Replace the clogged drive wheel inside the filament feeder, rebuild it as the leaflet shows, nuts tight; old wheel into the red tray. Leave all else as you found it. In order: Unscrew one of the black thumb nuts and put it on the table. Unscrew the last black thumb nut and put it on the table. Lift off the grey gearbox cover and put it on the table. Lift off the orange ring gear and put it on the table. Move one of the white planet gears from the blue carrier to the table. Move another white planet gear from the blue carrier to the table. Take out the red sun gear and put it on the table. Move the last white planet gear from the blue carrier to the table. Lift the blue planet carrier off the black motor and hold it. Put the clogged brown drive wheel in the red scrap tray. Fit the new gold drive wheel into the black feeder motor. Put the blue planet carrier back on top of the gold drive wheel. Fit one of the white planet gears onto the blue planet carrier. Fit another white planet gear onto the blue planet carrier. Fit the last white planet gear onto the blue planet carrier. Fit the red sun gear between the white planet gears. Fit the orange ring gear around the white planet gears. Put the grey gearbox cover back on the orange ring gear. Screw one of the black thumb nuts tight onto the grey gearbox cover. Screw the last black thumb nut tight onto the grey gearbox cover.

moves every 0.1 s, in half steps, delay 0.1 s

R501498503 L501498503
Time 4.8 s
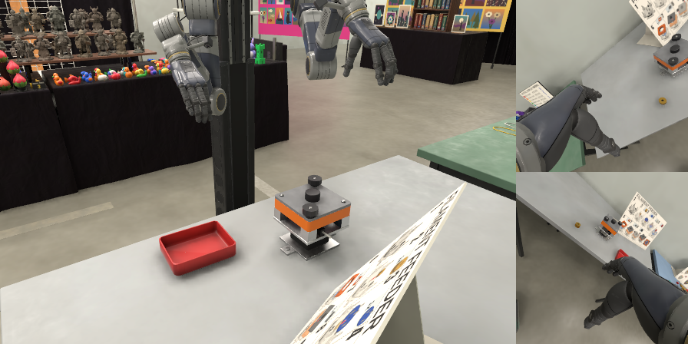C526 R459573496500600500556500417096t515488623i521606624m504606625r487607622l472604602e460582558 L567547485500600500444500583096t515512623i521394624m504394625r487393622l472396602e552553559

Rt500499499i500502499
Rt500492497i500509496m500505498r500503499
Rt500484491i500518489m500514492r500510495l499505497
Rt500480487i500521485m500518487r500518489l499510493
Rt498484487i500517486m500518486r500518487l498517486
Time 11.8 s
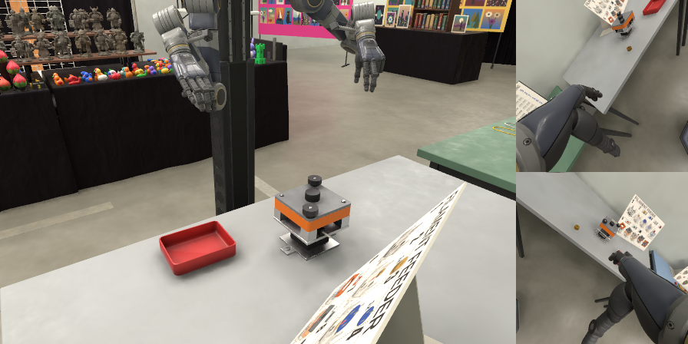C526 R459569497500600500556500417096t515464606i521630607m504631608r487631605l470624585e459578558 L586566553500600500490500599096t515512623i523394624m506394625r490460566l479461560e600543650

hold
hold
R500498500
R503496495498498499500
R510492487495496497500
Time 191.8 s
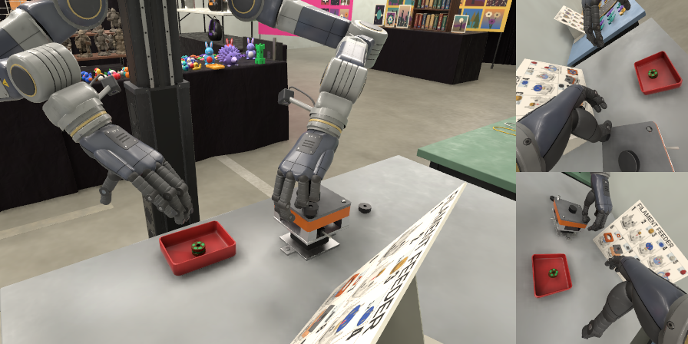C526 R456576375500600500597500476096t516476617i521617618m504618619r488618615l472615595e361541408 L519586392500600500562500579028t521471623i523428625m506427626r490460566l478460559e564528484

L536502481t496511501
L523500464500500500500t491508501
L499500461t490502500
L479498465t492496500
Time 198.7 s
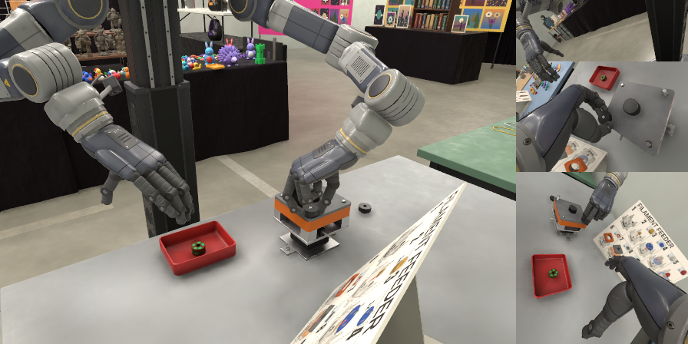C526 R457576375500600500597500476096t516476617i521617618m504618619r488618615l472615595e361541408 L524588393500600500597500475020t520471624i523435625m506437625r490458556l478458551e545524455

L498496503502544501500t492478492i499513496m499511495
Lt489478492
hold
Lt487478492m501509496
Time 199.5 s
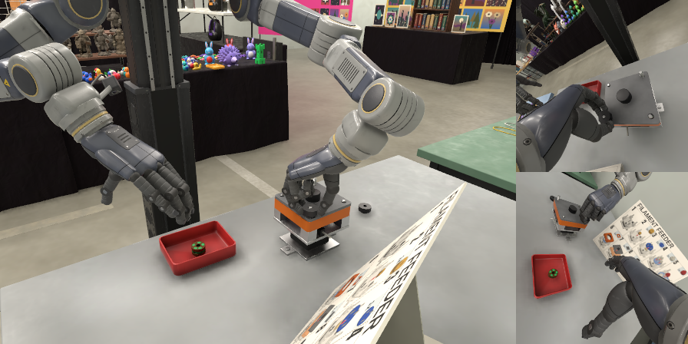C526 R457576375500600500597500476096t516476617i521617618m504618619r488618615l472615595e361541408 L524588393500600500586500449020t521472624i523435625m506437625r490457556l478458551e540523450

hold
hold
L499494506500490500500t492487496i500507498m500506498
L499494506500482500500t499499500i500501500m500501500e520498514
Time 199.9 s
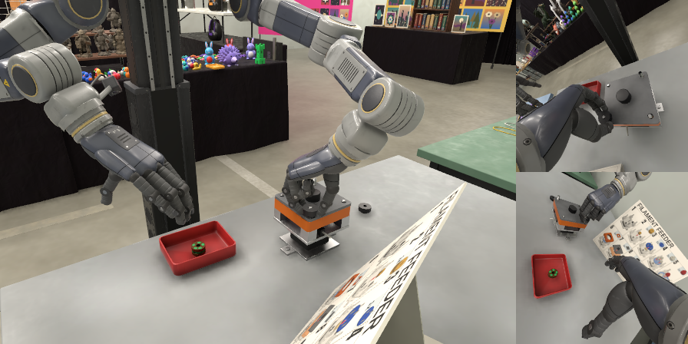C526 R457576375500600500597500476096t516476617i521617618m504618619r488618615l472615595e361541408 L524588393500600500586500449021t519472624i523435625m506437625r490457556l478458551e541523451

L500494504500488500500t500501500i500498500m500499500
L500494504t500502500i499497500m500497500
Lt500503499i500496500m500497499
Lt499506499i500494500m500492499r500501502l500501501
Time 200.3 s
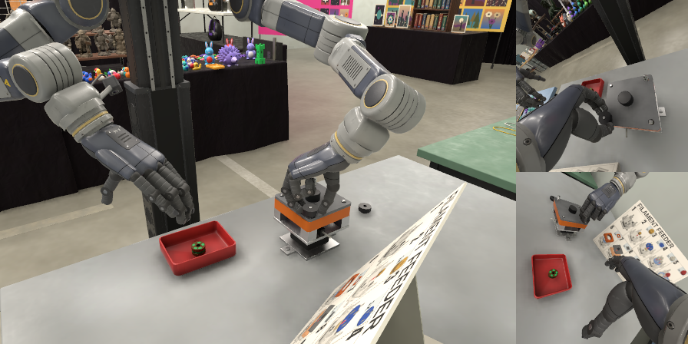C526 R457576375500600500597500476096t516476617i521617618m504618619r488618615l472615595e361541408 L524587394500600501590500456026t520475625i523433625m506434626r490457556l478458551e543523452

Lt497505500m500493500r500501504l500502503
Lt497503500r500502507l501502506
L501500503t497500500m500499500l501501503
L502502504l501502503
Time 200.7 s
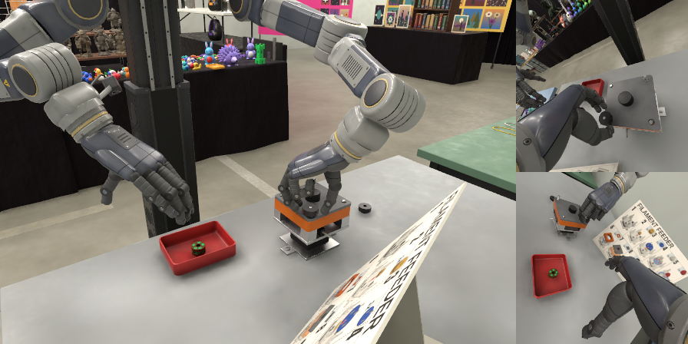C526 R457576375500600500597500476096t516476617i521617618m504618619r488618615l472615595e361541408 L524587394500600501590500456037t517480624i523428625m506427625r490459561l478460555e543523452

Lr500500502l501501503
Lt499500500r500500502
Lr500500502
Lr500500502l500500501
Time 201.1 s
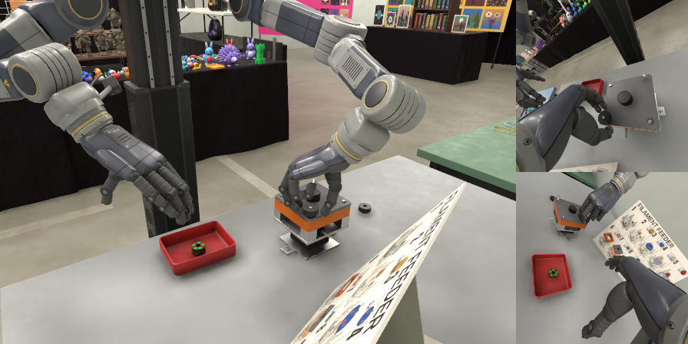C526 R457576375500600500597500476096t516476617i521617618m504618619r488618615l472615595e361541408 L525587394500600501590500456036t515479624i523428625m506428625r490460564l479461558e543523452

L498490503l500500501
L498476503
L509464512500492500500
L524462530500478500500
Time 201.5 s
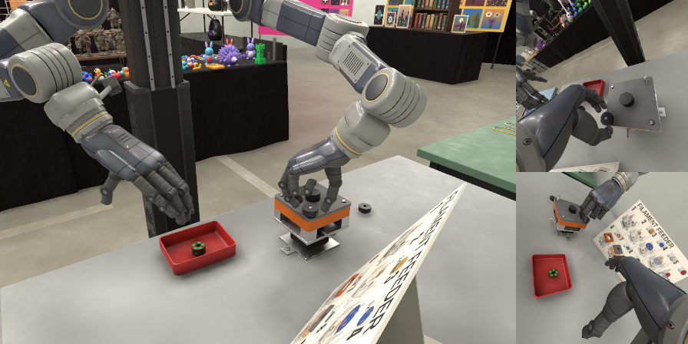C526 R456576375500600500597500476096t516476617i521617618m504618619r488618615l472615595e361541408 L525583394500600501591500458036t515479624i523428625m506428625r490460566l479461559e545521454

L538472547499468502500
L546488556499466502500e564510582
L550498558500466500500e554510584
L548502557500464500500e544514585
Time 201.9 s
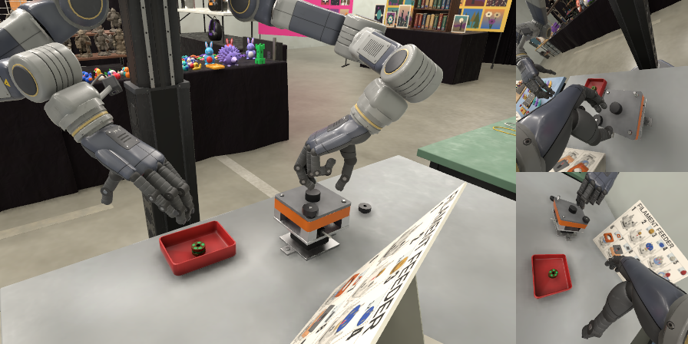C526 R457576375500600500597500477096t516476617i521617618m504618619r488618615l472615595e361541408 L535579405500600500598500482036t515479624i523428625m506428625r490460566l479461559e560523472

L548504557500464500500e536518587
L547508559500466500500e528518585
L545512558500466500500e521518581
L546514556500466500500e513518579
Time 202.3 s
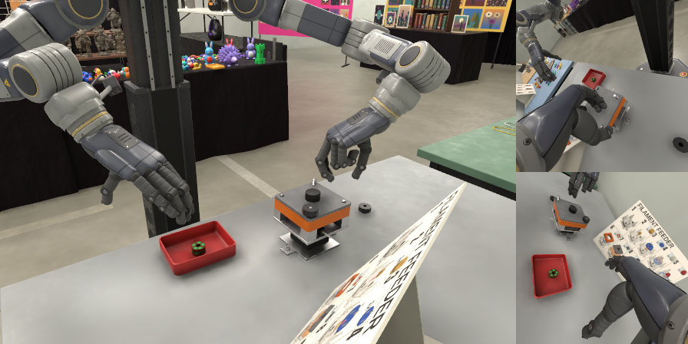C526 R457576375500600500597500476096t516476617i521617618m504618619r488618615l472615595e361541408 L545581417500600500600500509036t515479624i523428625m506428625r490460566l479461559e566527492

L547518555500466500500e507518577
L545524554500466500500e501518574
L542530552500466500500
L541536549500466500500
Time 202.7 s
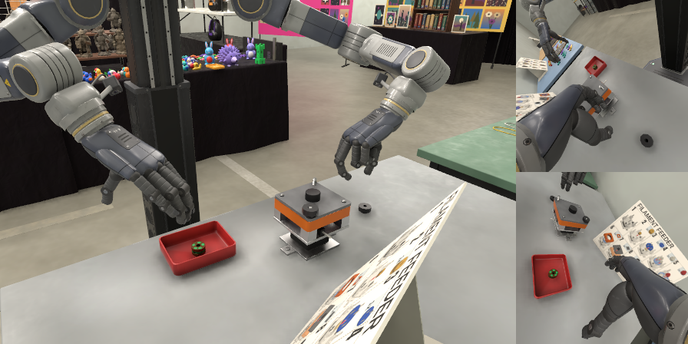C526 R457576375500600500597500476096t516476617i521617618m504618619r488618615l472615595e361541408 L556587429500600500594500535036t515479624i523428625m506428625r490460566l479461559e567532509

L537544544500466500500
L531552538500466500500
L524558530500468500500e479528541
L518562522500468500500e478528534
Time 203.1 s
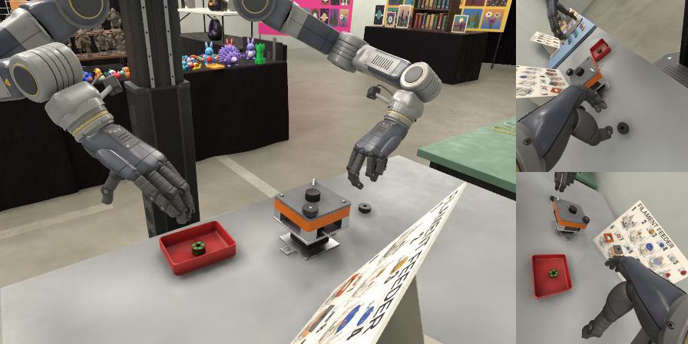C526 R457576375500600500597500476096t516476617i521617618m504618619r488618615l472615595e361541408 L563598437500600500581500558036t515479624i523428625m506428625r490460566l479461559e562539521

L510558515500472500500e477528524
L502542508500478500500
L501526503501486498500
hold
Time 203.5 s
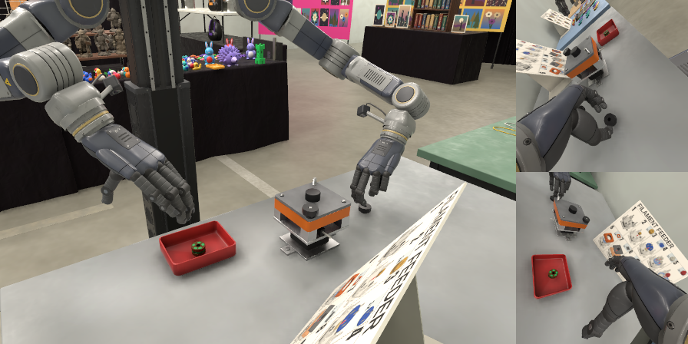C526 R457576375500600500597500476096t516476617i521617618m504618619r488618615l472615595e361541408 L564608439500600500570500571036t515479624i523428625m506428625r490460566l479461559e558544525

L499502502498474499500
L499500502500430500500e470518557
L498500503500406500500
L498496503498408499500
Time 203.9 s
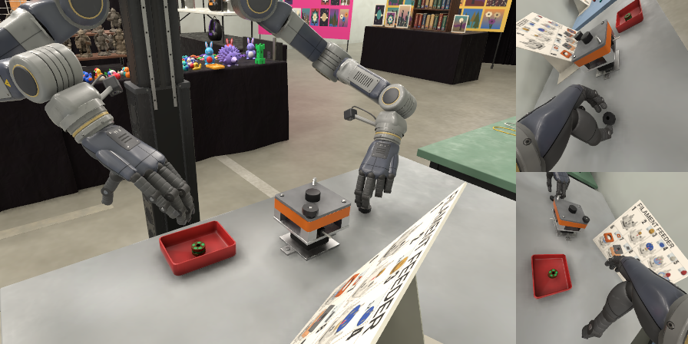C526 R457576375500600500597500476096t516476617i521617618m504618619r488618615l472615595e361541408 L565609439500600501533499594036t515479624i523428625m506428625r490460566l479461559e552547535

L497496501498418499500
L498498499500448500500
L499498497
L500500500500498500500
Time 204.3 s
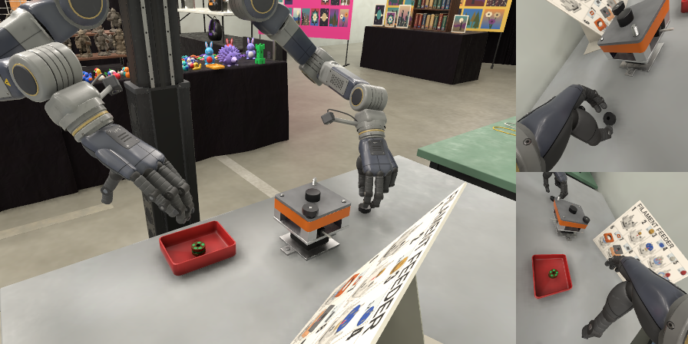C526 R457576375500600500597500476096t516476617i521617618m504618619r488618615l472615595e361541408 L564609439500600500494500600036t515479624i523428625m506428625r490460566l479461559e547551540

hold
hold
hold
hold
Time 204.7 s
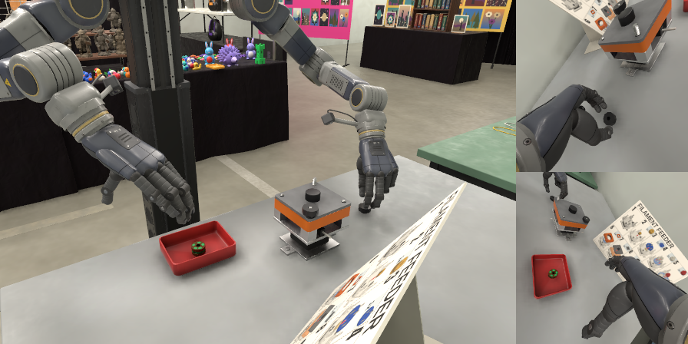C526 R457576375500600500597500476096t516476617i521617618m504618619r488618615l472615595e361541408 L564609439500600500494500600036t515479624i523428625m506428625r490460566l479461559e546551540

hold
hold
hold
L497498501
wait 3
L500510500
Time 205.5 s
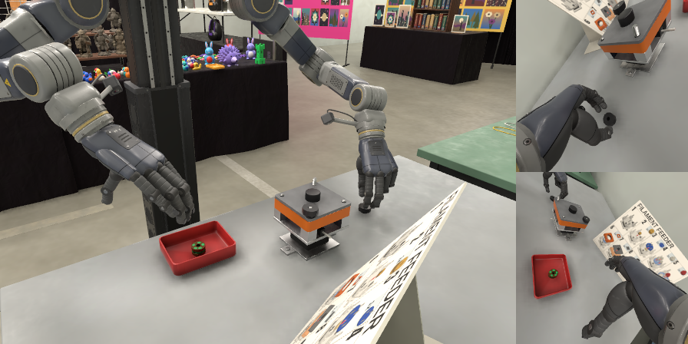C526 R457576375500600500597500476096t516476617i521617618m504618619r488618615l472615595e361541408 L564609439500600500494500600036t515479624i523428625m506428625r490460566l479461559e546551540

L500520500
L498520499
L500518500t500497500i500503500m500504500e500502496
L499512502t500496500i500504500e502500497
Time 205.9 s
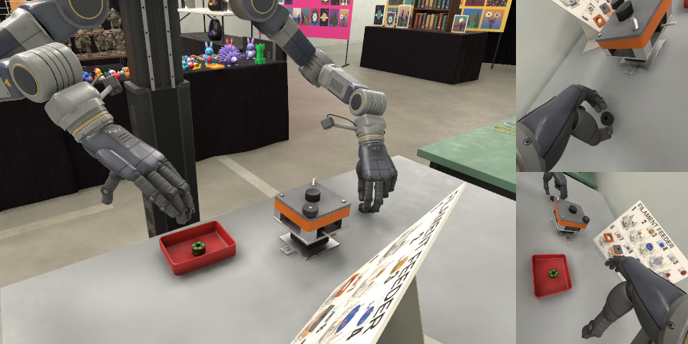C526 R457576375500600500597500476096t516476617i521617618m504618619r488618615l472615595e361541408 L564612438500600500494500600036t515479624i523428625m506428625r490460566l479461559e546552539

L499506502i500504500m500504500e501500498
Lt500497500i500504500m500505500
Lt500497500i500504500
Li500504500m500505500
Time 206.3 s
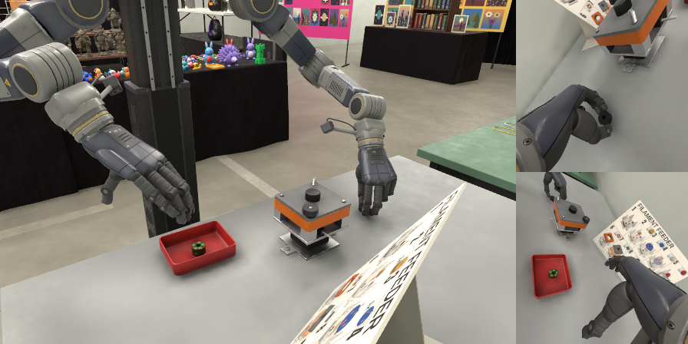C526 R457576375500600500597500476096t516476617i521617618m504618619r488618615l472615595e361541408 L564614438500600500494500600026t515475624i523433625m506434625r490460566l479461559e546552539

Lt500502500i500504500m501500500
Lt500496499i500502499m500502499
L499500502t501485496i499505498m500506497r500500498l500499498
Lt502480495i499506498m499508497r500500497l501500497
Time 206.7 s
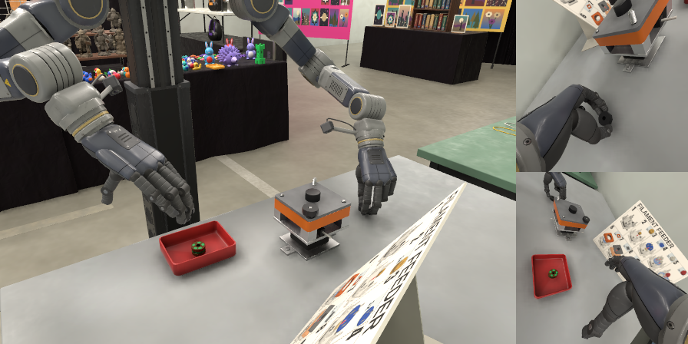C526 R457576375500600500597500476096t516476617i521617618m504618619r488618615l472615595e361541408 L564614438500600500494500600024t515475624i524436625m506435625r490460566l479461559e546552539

L499496502t501486497i499505499m500506498l501500497
L499490502t501485496i499507498m500508497r500500497l501499497
L499480502500498500500i499508498r500500497l501500498
L497468501500496500500t501483495i499510497m499510496l500500498
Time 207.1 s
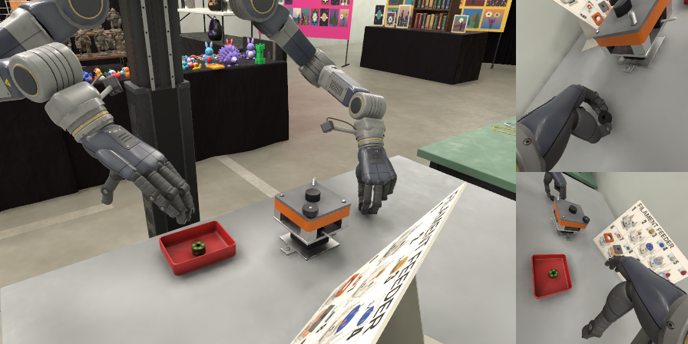C526 R457576375500600500597500476096t516476617i521617618m504618619r488618615l472615595e361541408 L564613439500600500494500600022t516472624i523435625m507435625r490460562l479460556e546551539

L494444499500494500500r500500497l500500498
L489422496500492500500t501482495l500500498
L474414490500490500500r500499497l500499498
L459414483500488500500t501481494l500499498
